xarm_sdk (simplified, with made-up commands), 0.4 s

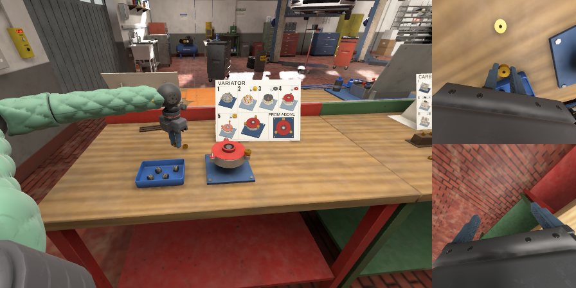R 660 -558 224, 0 0 -100, 0 100 0, 110. L 638 543 72, 0 0 -100, -10 -100 0, 24. Head 31 32. Camera 136 47 504, 72 43 -54, 51 -86 0
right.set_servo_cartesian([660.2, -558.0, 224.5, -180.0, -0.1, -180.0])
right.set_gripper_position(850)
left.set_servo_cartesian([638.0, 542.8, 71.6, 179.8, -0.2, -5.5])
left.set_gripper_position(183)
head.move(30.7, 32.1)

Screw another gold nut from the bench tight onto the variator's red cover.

right.set_servo_cartesian([660.9, -559.1, 223.3, -180.0, -0.1, -180.0])
left.set_servo_cartesian([677.4, 475.6, 145.2, 180.1, -0.1, 37.7])
left.set_gripper_position(0)
head.move(30.6, 32.1)
